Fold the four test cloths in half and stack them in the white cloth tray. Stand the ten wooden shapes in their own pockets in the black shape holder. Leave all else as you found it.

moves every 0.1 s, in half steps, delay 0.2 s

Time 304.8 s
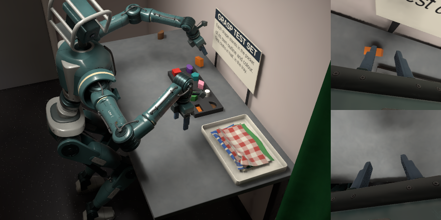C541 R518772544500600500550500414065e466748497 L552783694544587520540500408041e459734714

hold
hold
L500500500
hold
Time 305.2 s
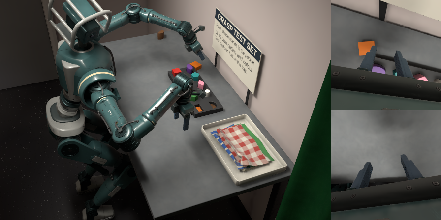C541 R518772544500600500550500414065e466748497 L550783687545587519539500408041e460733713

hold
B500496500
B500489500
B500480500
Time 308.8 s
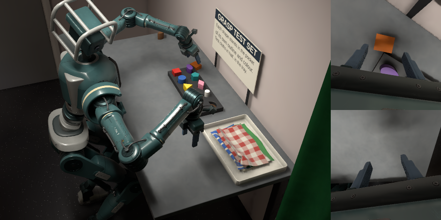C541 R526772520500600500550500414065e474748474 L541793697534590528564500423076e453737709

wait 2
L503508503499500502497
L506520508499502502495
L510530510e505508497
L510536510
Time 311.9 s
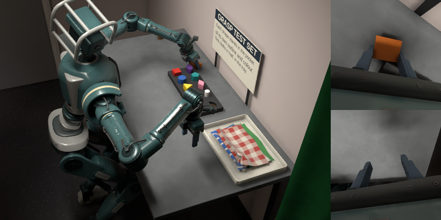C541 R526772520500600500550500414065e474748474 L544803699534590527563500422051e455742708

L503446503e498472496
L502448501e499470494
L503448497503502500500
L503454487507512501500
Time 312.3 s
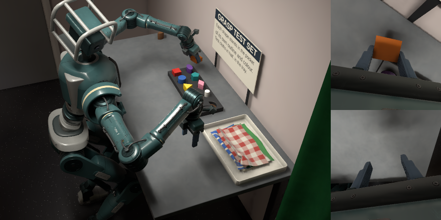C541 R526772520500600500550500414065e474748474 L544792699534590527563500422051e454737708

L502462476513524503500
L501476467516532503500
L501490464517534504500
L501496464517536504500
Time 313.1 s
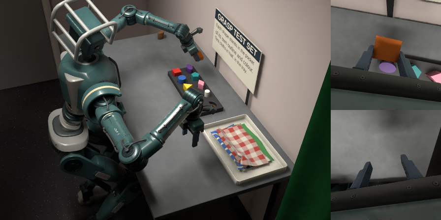C541 R526772520500600500550500414065e474748474 L544784688542586530527520406051e455732706

L498500462519534505500
L499500463520534504500
L499498463520534504500
L501498462520534504500
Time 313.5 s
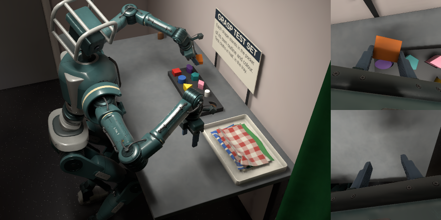C541 R526772520500600500550500414065e474748474 L544784680547583531502534406051e456730704

L501500462520534504500
L499500463520532504500
L499500463522532505500
L499498463523532503500e511484480
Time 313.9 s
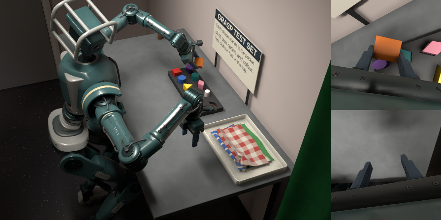C541 R526772520500600500550500414065e474748474 L544784672552580531479547414051e458728702

L501498462523532503500e509482479
L499498460523532503500
L498500462525532505500
L499500463525532505500
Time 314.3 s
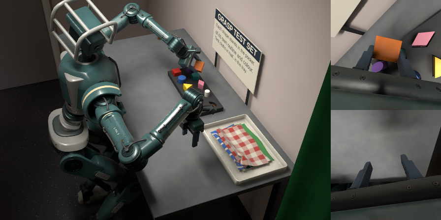C541 R526772520500600500550500414065e474748474 L544784664557576532460559430051e460726697

L499500463525530505500
L501500462525530505500
L501498462525530505500
L499498463525530505500
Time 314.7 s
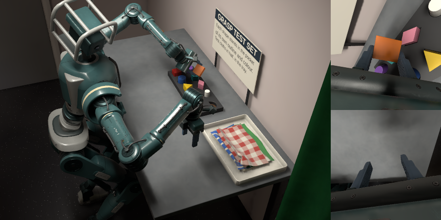C541 R526772520500600500550500414065e474748474 L544784656561572532444568453051e462724693

L499500463526530503500
L499500463527528504500e511482468
L499500460527528504500
L501498462527528504500
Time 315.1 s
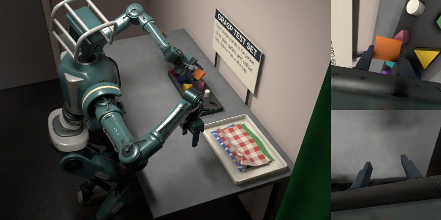C541 R526772520500600500550500414065e474748474 L544784649566568532435573479051e465721687

L499498463527528504500
L499500463529528506500
L499500463529528506500
L501500462529526503500
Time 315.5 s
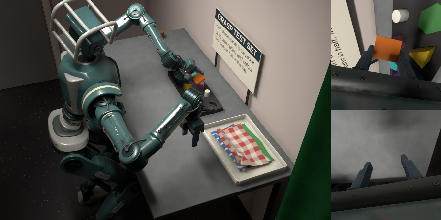C541 R526772520500600500550500414065e474748474 L544784641570564532430571508051e467719680

L501498462529526503500
L499500460530526504500
L499498463530526504500
L499500463532524505500e506486455
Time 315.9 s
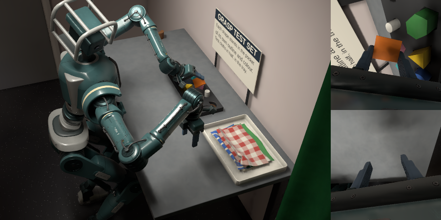C541 R526772520500600500550500414065e474748474 L544783633574560532432564536051e469717673

L499500463532524505500e504486454
L501500462532524505500
L499500463530524504500
L499498463532522503500
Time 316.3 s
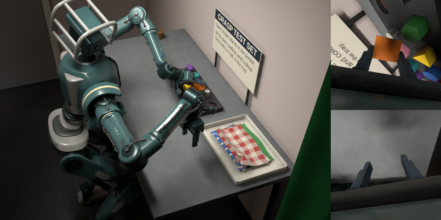C541 R526772520500600500550500414065e474748474 L544784625577555532439551561051e470715664

L499498460533522504500e506504464
L501500462533522504500e512520479
L499500463533522504500e516530487
L499500463533522504500e513526485
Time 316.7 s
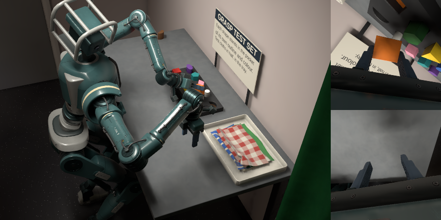C541 R526772520500600500550500414065e474748474 L544783617581550532449532580051e472716657

L499500460533522504500e512526482
L499508463533520504500e514532483
L500516466530520504500e514534483
L501528477522514502500e515542491
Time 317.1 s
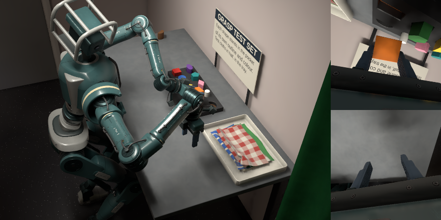C541 R526772520500600500550500414065e474748474 L543784609584545531461510592051e475722653

L499536489e514544501
L500536497503502500500e513544506
L500526500e509532505
L500514500e505520504
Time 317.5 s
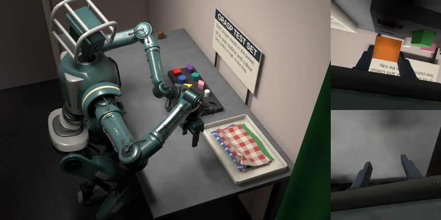C541 R526772520500600500550500414065e474748474 L543790606585543530467500594051e477730653

hold
L500500500
hold
hold
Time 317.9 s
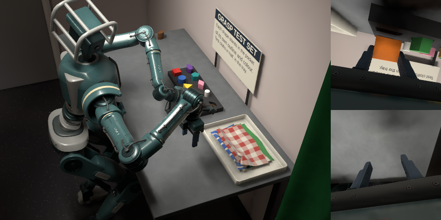C541 R526772520500600500550500413065e474748474 L544792606585543530467500594051e478733653

L501504498500498500500
L504508498e504520501
L504512498e506528505
L504512501500498500500e505526507
L503510500
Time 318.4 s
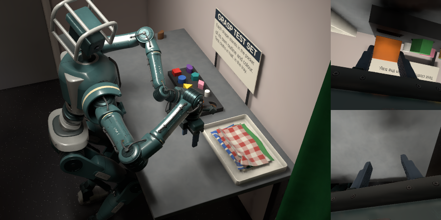C541 R526772520500600500550500414065e474748474 L544794606585543530466500594051e479736654

L501508498
L500506500
hold
hold
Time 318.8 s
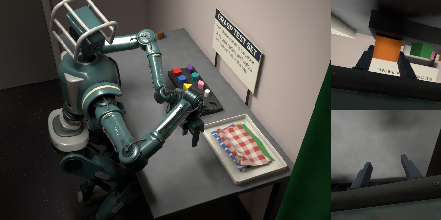C541 R526772520500600500550500414065e474748474 L545795606585543531465500594051e479738653

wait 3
L500500497
hold
hold
L500502500
L500504500
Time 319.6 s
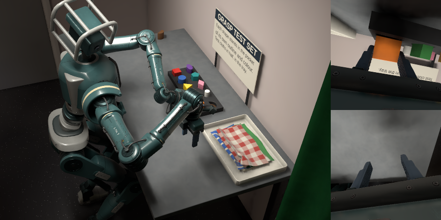C541 R526772520500600500550500414065e474748474 L545795606585543531466500594051e479739653

L500506500
L500506500
L500508500
L500508500
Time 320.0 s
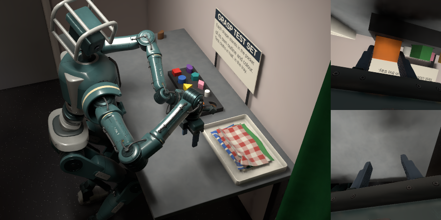C541 R526772520500600500550500414065e474748474 L545796606585543531466500594051e479739653

L500508500e502516504
L500508500e502522510
L502510501e502524510
L502508501e502518504
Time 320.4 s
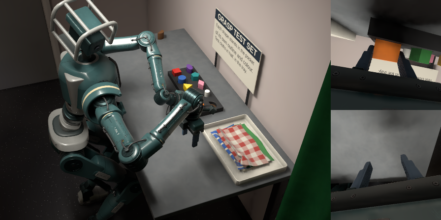C541 R526772520500600500550500414065e474748474 L544798605585543531466500594051e480742654

L500510500
L498508499
L498510499
L500508500
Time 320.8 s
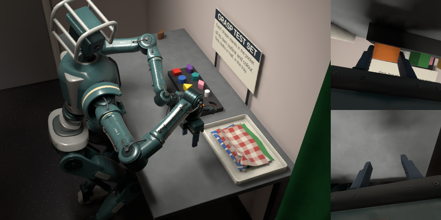C541 R526772520500600500550500414065e474748473 L545800606585543531465500594051e480745654

hold
hold
L500504500
L500502500497500503511
hold
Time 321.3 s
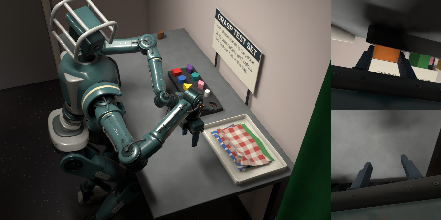C541 R526772520500600500550500414065e474748473 L545800606585542532465499594051e480745654

L500500500
hold
hold
hold
L500488500
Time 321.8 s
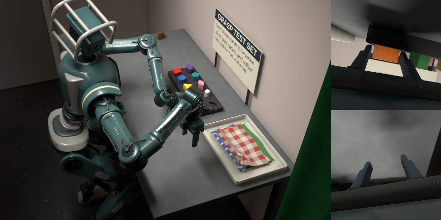C541 R526772520500600500550500414065e474748474 L545800606584544531465500594062e480745654

L500474500
L500458500
L500450500
L502444501
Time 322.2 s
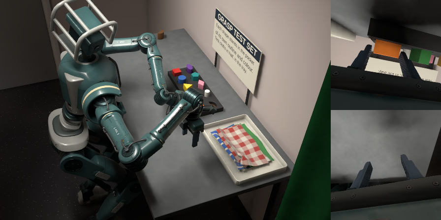C541 R526772520500600500550500414065e474748474 L544796606584544531466500594062e480742655

L501444506498498499500
L495448519491494498500
L491454536483488499497
L486472551474482497500
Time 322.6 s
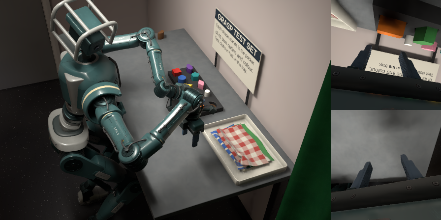C541 R526772520500600500550500414065e474748474 L544784607584544531464503593062e479736658

L484488560470480496500
L482498563467478496500e486502564
L483498564468478497496
L482498563468478497500
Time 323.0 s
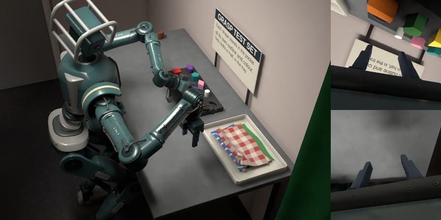C541 R526772520500600500550500414065e474748473 L541781619581549533452522585059e476736671

L482500563468478497500
L483500564467476496500
L483500564468476497500
L482500563470476496500
